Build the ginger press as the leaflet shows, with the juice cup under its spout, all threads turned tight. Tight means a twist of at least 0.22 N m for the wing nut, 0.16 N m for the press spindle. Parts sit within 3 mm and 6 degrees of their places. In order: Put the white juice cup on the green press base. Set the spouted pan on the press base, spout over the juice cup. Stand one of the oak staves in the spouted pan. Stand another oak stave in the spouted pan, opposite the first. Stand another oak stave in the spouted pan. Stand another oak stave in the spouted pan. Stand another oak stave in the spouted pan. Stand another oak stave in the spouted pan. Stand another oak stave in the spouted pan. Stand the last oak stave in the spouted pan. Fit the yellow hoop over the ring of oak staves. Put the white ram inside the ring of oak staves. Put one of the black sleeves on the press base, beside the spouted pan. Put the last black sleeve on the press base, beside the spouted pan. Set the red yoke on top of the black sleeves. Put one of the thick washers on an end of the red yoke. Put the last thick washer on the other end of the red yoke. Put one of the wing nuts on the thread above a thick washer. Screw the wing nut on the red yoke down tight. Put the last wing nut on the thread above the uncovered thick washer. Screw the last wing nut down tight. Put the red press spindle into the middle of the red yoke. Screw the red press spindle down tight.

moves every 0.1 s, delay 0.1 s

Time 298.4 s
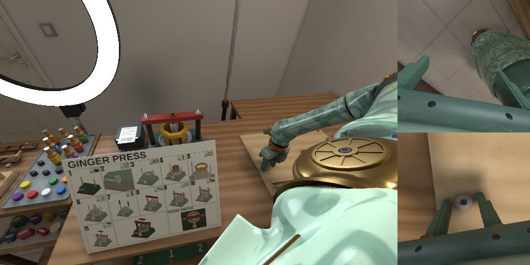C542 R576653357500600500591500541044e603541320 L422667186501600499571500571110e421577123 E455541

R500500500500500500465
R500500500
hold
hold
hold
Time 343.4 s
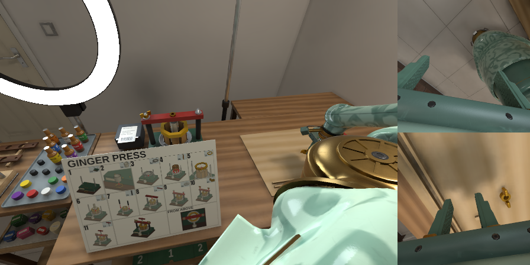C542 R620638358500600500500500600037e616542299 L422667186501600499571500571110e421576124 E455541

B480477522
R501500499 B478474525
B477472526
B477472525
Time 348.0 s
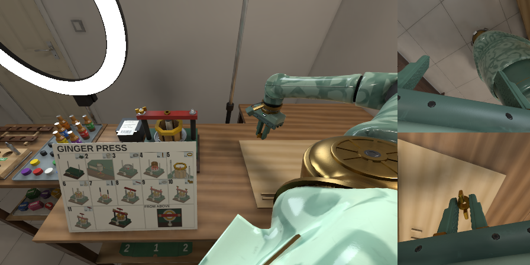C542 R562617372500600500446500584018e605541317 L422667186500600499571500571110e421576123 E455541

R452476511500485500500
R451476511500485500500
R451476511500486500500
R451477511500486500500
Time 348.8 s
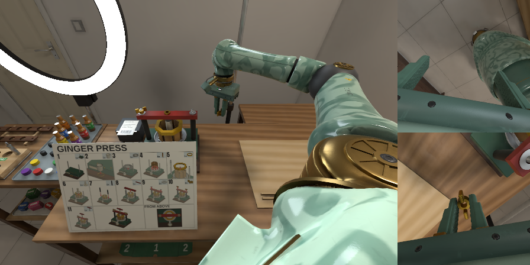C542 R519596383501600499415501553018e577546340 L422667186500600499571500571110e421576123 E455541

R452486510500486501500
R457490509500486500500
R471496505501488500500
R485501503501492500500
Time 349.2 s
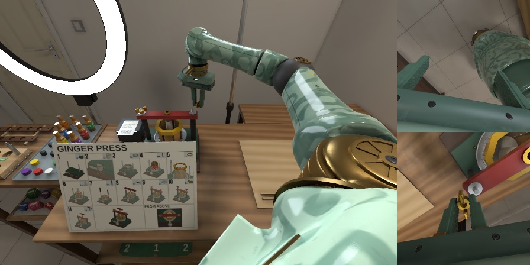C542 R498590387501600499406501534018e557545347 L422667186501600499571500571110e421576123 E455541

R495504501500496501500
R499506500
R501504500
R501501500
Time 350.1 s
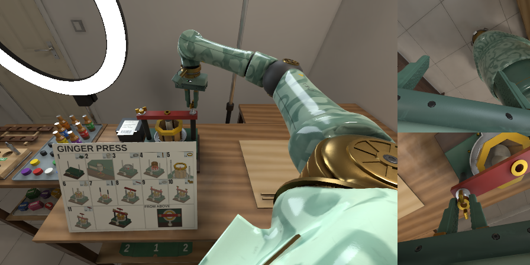C542 R494593388500600500404500526018e554546348 L422667186501600499571500571110e421576123 E455541

R501504499
R501505500
R501505500
R500504499
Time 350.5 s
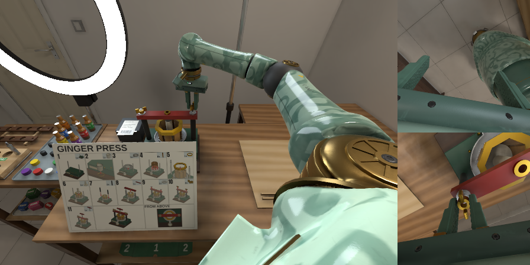C542 R494595388500600500404500526018e554547347 L422667186501600499571500571110e421576123 E455541

R500504499
R500499499
hold
hold
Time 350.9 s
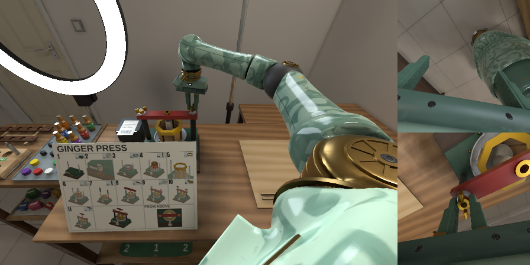C542 R494595388500600500404500526018e554548347 L422667186501600499571500571110e421576123 E455541

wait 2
R500500500
hold
R500501500
R500502499
R501502499
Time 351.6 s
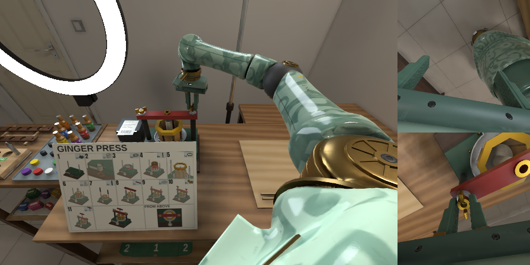C542 R494595388500600500404500526018e554548347 L422667186501600499571500571110e421576123 E455541

R501501499
R500500499
R500501499
R500502499
R501502499
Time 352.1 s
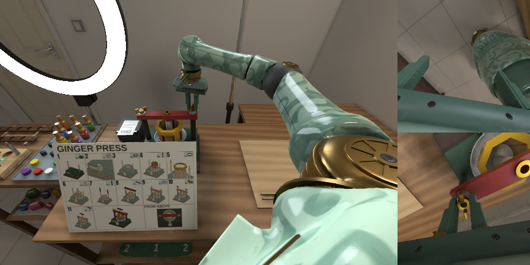C542 R494596388500600500404500526018e554548347 L422667186501600499571500571110e421576123 E455541

R501501499
hold
R500501499
hold
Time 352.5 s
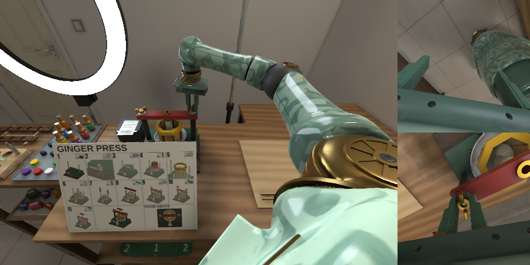C542 R494597388500600500404500526018e554548347 L422667186501600499571500571110e421576123 E455541

R500501499
R500501499
R501501499
R501501499
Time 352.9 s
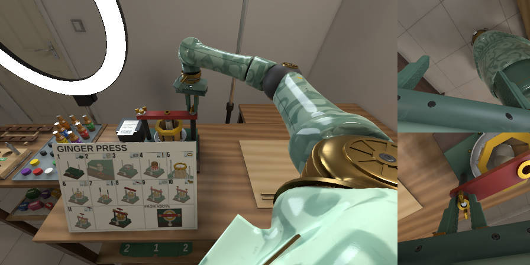C542 R494597388500600500404500526019e554549347 L422667186501600499571500571110e421576123 E455541

R500501499
R500502499
hold
hold
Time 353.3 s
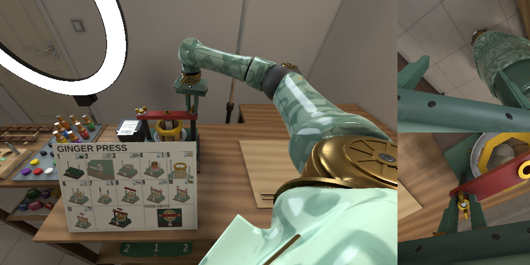C542 R494598388500600500404500526018e554549347 L422667186501600499571500571110e421576123 E455541

hold
hold
R501502500
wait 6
R502502500
R501502499
hold
R500502499
hold
R499502500
hold
R500502501
hold
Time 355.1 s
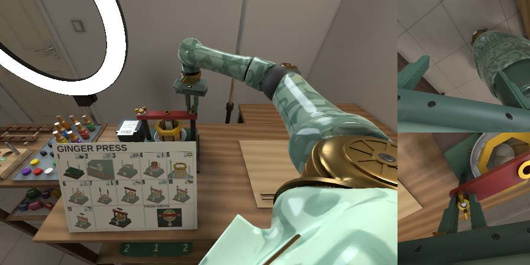C542 R494598388500600500404500526018e554549348 L422667186501600499571500571110e420576124 E455541

R500502502
R501502502
hold
R502502502
R503502501
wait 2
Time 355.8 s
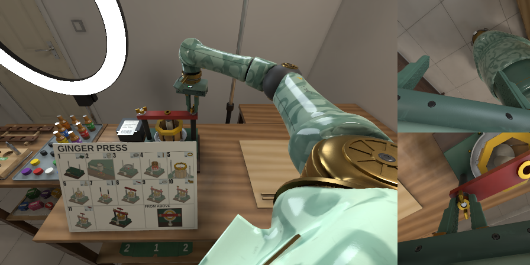C542 R494598388500600500404500526018e554549348 L422667186501600499571500571110e421576123 E455541

R503502500
R503502499
hold
R503502498
R502502497
R501502497
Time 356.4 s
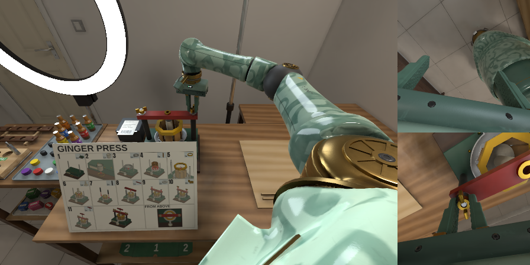C542 R494598388500600500404500526018e555549347 L422667186501600499571500571110e421576123 E455541

R501502498
R500502499
R500502501
R499502502
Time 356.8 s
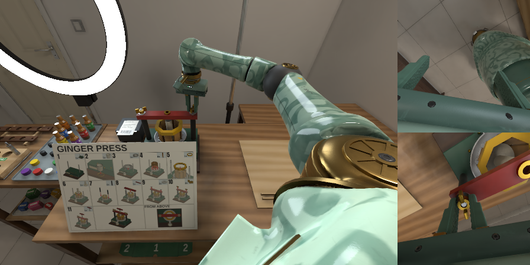C542 R494598388500600500404500526018e554549347 L422667186501600499571500571110e421576123 E455541

R499502502500499499500
hold
hold
R500502501
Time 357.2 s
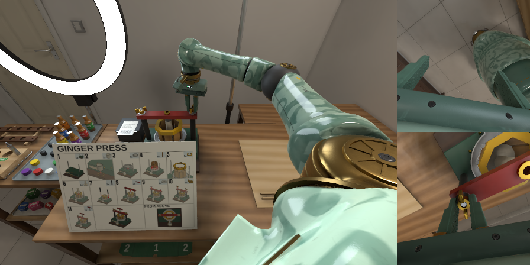C542 R494598388500600500403500526018e553549348 L422667186500600499571500571110e420576124 E455541

hold
R498502502500500500500
hold
R497502503
R499501501
hold
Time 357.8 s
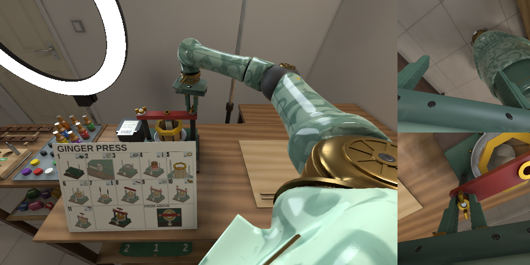C542 R494598388501600499403501526018e553549348 L422667186500600499571500571110e420576124 E455541

hold
hold
hold
R499501501500523500500
R499501501500546500500
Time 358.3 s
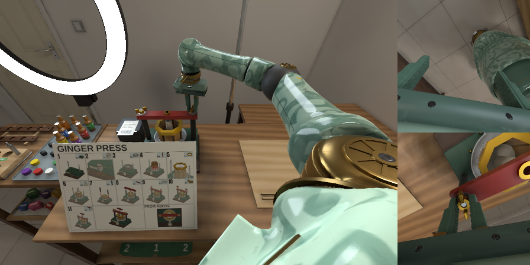C542 R494598388501600499403501526018e553549348 L422667186500600499571500571110e420576124 E455541

R499501501500555500500
R499501501500552500535
R499501501500533500500
hold
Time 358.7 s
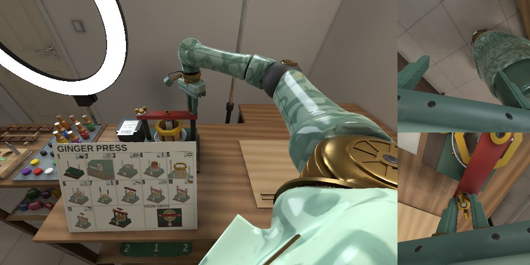C542 R494598388500600499445501584036e553547348 L422667186500600499571500571110e420576123 E455541

hold
hold
hold
hold
R506494498
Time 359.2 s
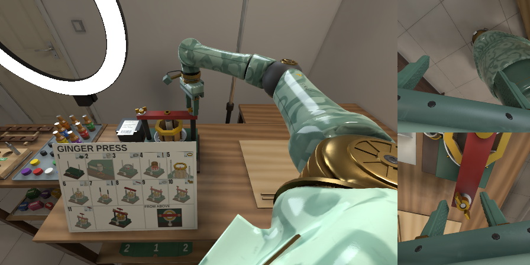C542 R494598388500600499454501589053e553547348 L422667186501600499571500571110e421576123 E455541

R512490495
R520493494
R525498492
R520500484
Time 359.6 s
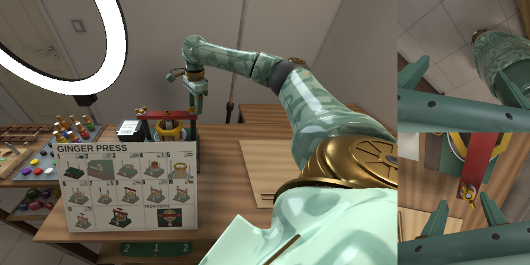C542 R499595387500600499454501589053e559546347 L422667186501600499571500571110e421576123 E455541

R509500475
R493500474
R479499479
R471500491
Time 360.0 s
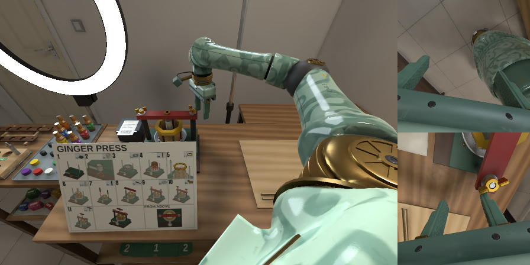C542 R502596378500600500454500589054e566545345 L422667186500600499571500571110e420576123 E455541

R471500503500500500500
R480500517
R492500525
R508500525
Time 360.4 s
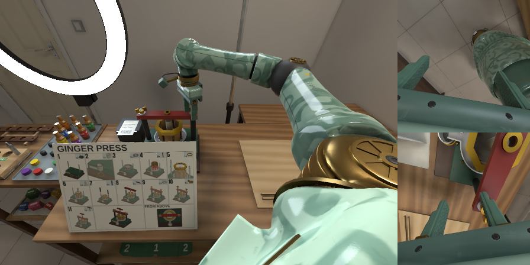C542 R492596379501600499455501589053e557546347 L422667186501600499571500571110e421576123 E455541

R522500520
R530500508
R529500496
R519500482
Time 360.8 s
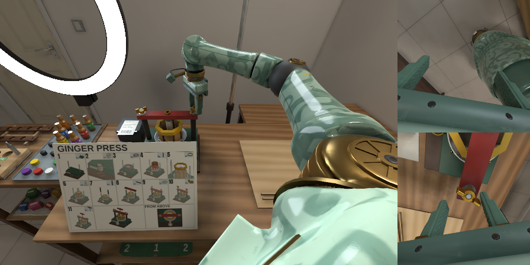C542 R499596387500600499454501589054e559546347 L422667186501600499571500571110e421576123 E455541

R507500473
R492500474
R479499481e487495504
R471499493
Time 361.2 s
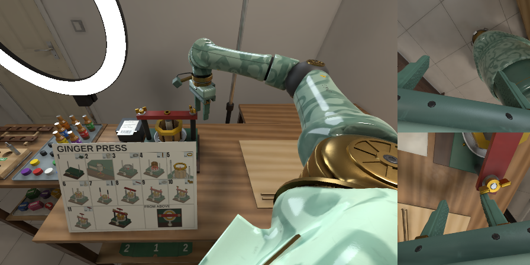C542 R502596378500600500455500589054e566546345 L422667186500600499571500571110e420576123 E455541

R471500504
R481501517
R493500526
R510500525
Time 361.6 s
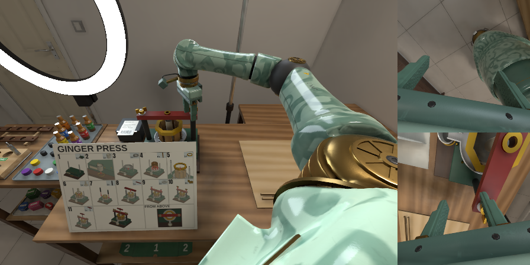C542 R492596379501600499455501589053e556545347 L422667186501600499571500571110e421577124 E455541

R523500519
R529500507
R528500494
R518500481
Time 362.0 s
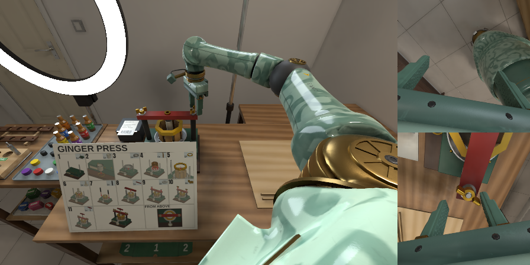C542 R499597387500600500454500589054e559546346 L422667186501600499571500571110e421577123 E455541

R506500473
R491500474
R478500481
R471500494
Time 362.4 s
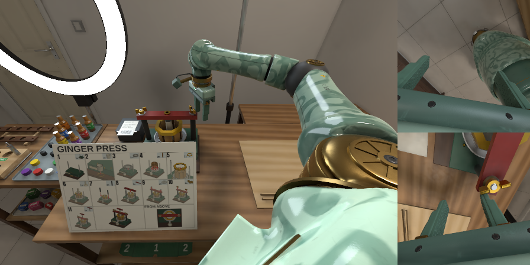C542 R502597378500600500455500589054e566546345 L422667186500600499571500571110e420577123 E455541

R472500506
R482500518
R494500526
R510500525500500500500
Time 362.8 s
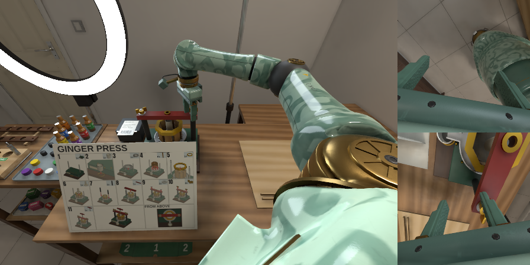C542 R492597379501600499454501589053e556546347 L422667186501600499571500571110e421577124 E455541

R523500518
R530499506
R528499493
R517500480
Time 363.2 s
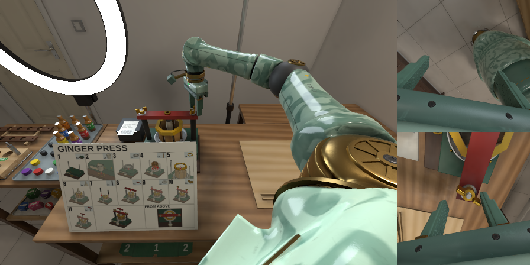C542 R499597387501600499454501589054e559547346 L422667186501600499571500571110e421577123 E455541

R505500473
R490498474
R477495481
R471492495
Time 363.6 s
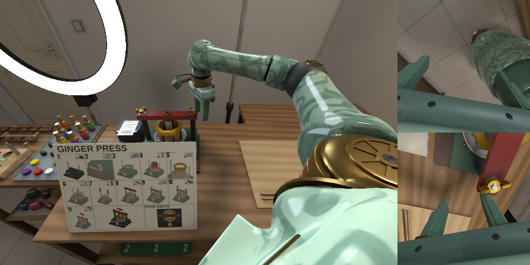C542 R502597377501600500455500589054e566546345 L422667186500600499571500571110e420577123 E455541

R473490509
R488494527
R502497539
R506499529
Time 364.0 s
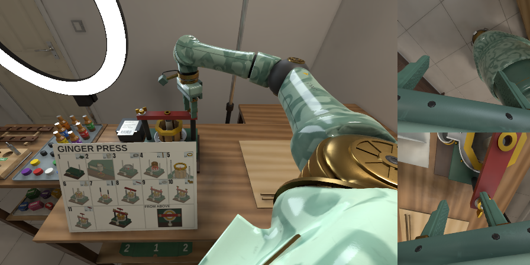C542 R493594381501600499455501589053e556546347 L422667186501600499571500571110e421577124 E455541

hold
hold
hold
R500500501500516500500
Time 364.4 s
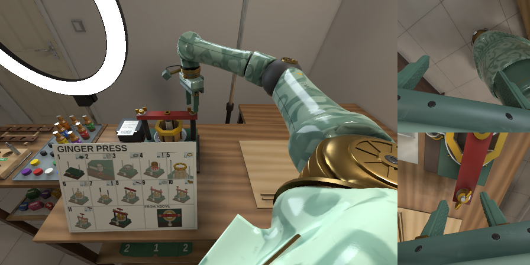C542 R494594388501600499454501589053e553546348 L422667186501600499571500571110e421577123 E455541

R500500501500533500500e501493500
R500500500501539500500
R501499499501539500500
R501499499500539500500
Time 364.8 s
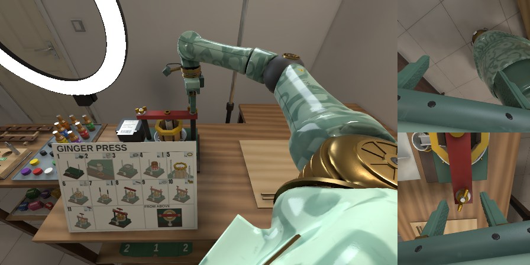C542 R494593388500600500492500600053e553543348 L422667186501600499571500571110e420576123 E455541

R500501500500536500490
R500506500500522500500
R501510499
R501512499501501501500
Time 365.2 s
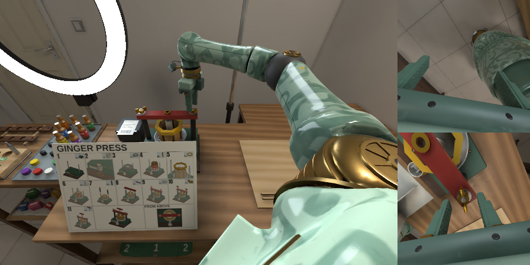C542 R494594388500600500540500592043e554542347 L422667186501600499571500571110e420576123 E455541

R501510499
R501506500
hold
hold
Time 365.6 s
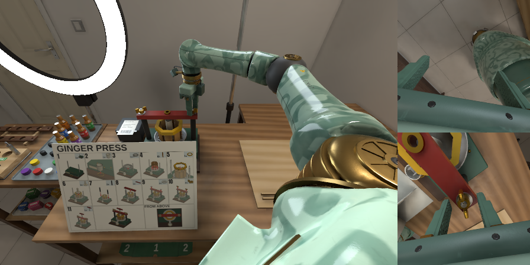C542 R494599388500600501541500591043e555544347 L422667186501600499571500571110e420576123 E455541

R500500499500500500460
R500500499500500500460
R501499500500500500460
R500499500500499500481
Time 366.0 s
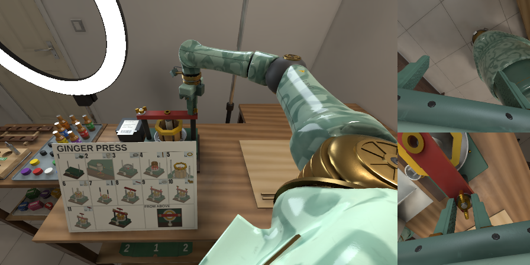C542 R494599388500600501541500591019e555544347 L422667186501600499571500571110e420576123 E455541

hold
R500499500500500500500
hold
hold
R500499500500511500500
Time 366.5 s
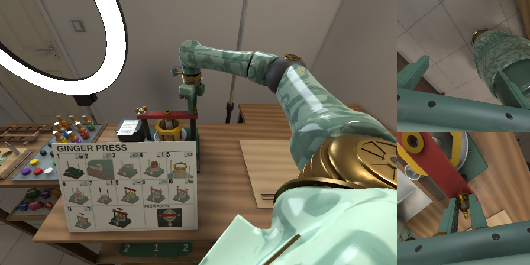C542 R494599388500600501540500592018e555544347 L422667186501600499571500571110e420576123 E455541

R500499500500530500500
R500499500500543500500
R500499499500547500500
R500499499500548501500
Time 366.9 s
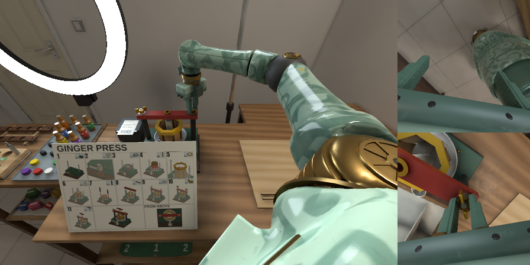C542 R494599388500600501578500563018e555543347 L422667186501600499571500571110e420576123 E455541

R500499499500548501500
R500499499500548501500
R500499499500548501500
R500499499500548501500
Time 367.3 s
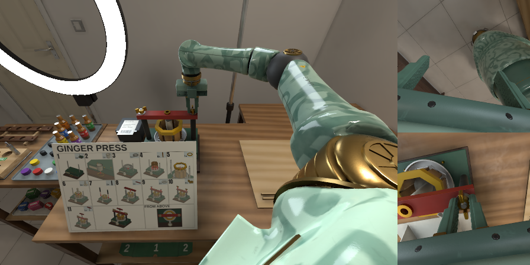C542 R494599388500600501600500495018e555541347 L422667186501600499571500571110e420576123 E455541

R500499499500548501500
R500499500500548501500
R500500500500548500500
R500500500500537500500
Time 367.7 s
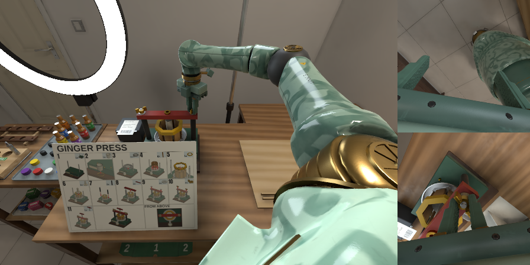C542 R494599388500600501571500430018e554539347 L422667186501600499571500571110e420576123 E455541

R500500500500518501500
hold
R500500500500502500500
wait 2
R500500500500502500520
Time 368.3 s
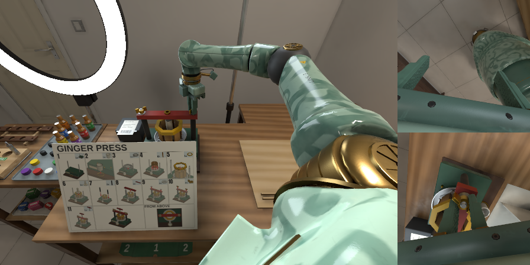C542 R494599388500600500553500415018e554538347 L422667186501600499571500571110e420576123 E455541

hold
hold
hold
R500495500
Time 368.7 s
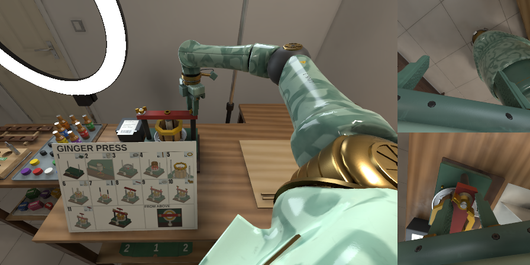C542 R494599388500600500552500414038e554538347 L422667186501600499571500571110e420576123 E455541

R500487500
R503482499500499500500
R506481498
R517483497500497500500
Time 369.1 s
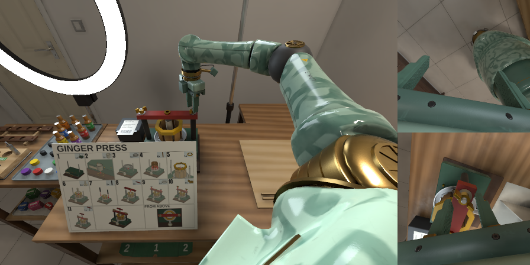C542 R495594388500600500552500415038e555536347 L422667186501600499571500571110e421576123 E455541

R534488495500494500500
R546493493500492500500
R552497491500491500500
R553502489499490500500
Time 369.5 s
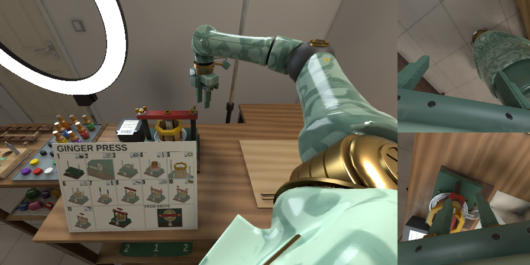C542 R507589386500600501559501419038e567536344 L422667186501600499571500571110e420576123 E455541

R553505488499490499500
R553507487499490499500
R554509487499490499500
R554510486500490499504
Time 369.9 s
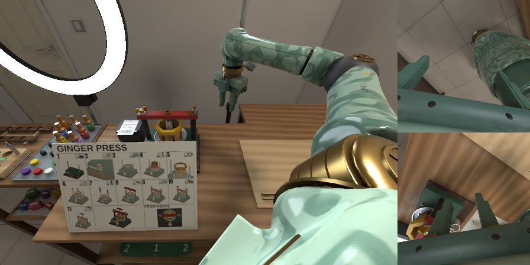C542 R530590381500600501570501429038e587541335 L422667186501600499571500571110e420576123 E455541

R553511486500491500500
R552511486499491500500
R552512486499491499500e526517467
R551513485500491499500e524518466
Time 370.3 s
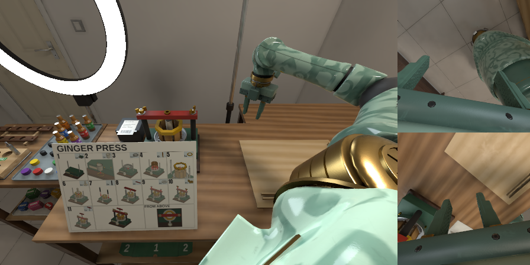C542 R554595375499600501580501440042e602548321 L422667186501600499571500571110e420576123 E455541

R550513485500491500500e521519465
R551512485499491500500e517517467
R551513486499491499500e513518469
R551513486500491499500e511518468
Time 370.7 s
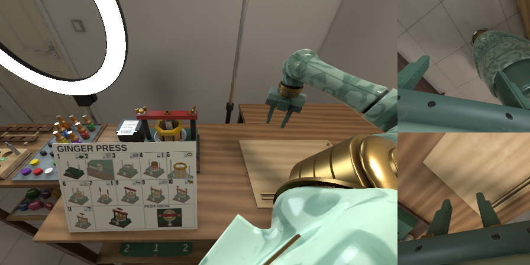C542 R576601368499600500587501451042e611556306 L422667186501600499571500571110e420576123 E455541

R551512486500491499500e508518470
R551512486500491499500e505517474
R551512487500491500500e502518478
R551512487500492500500e500518481
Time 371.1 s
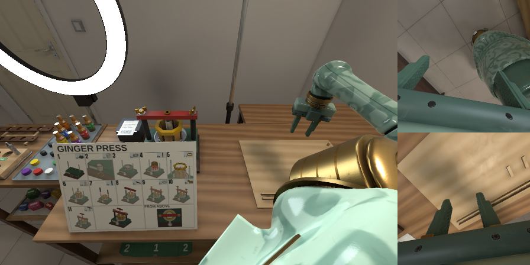C542 R599607362500600500593500464042e615565292 L422667186501600499571500571110e420576123 E455541

R552512487500492499500e498517486
R552510488500491499500e496516491
R552510488500491499500e495515496
R552510489500491499500e495512501
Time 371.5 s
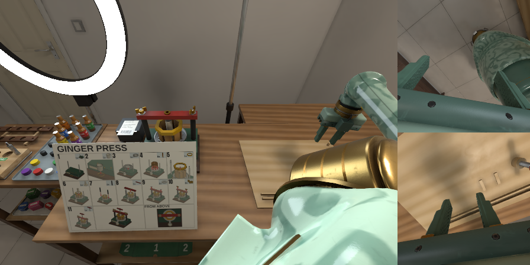C542 R621612356499600500597501477042e614572286 L422667186501600499571500571110e421577123 E455541

R552509489500491499500e495509507
R551508490500492499500
R550508491500492499500
R540507494500492498500
